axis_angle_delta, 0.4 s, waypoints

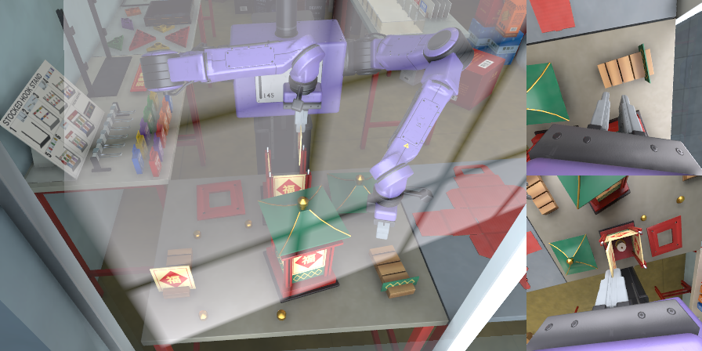R 325 17 331, -5 -1 -100, -7 -100 1, 2. L 547 213 146, 2 7 -100, 95 -32 -1, 20. Base. Camera 1175 -92 971, -72 0 -69, 4 100 -4

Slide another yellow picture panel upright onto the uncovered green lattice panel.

right position: -1.5 2.2 -2.1; rotation: 0.22 -0.09 0.97 4.6; gripper: 0.0
left position: 8.7 6.3 -6.0; rotation: 0.07 -0.03 1.00 27.1
base: 0.0 0.0 0.0
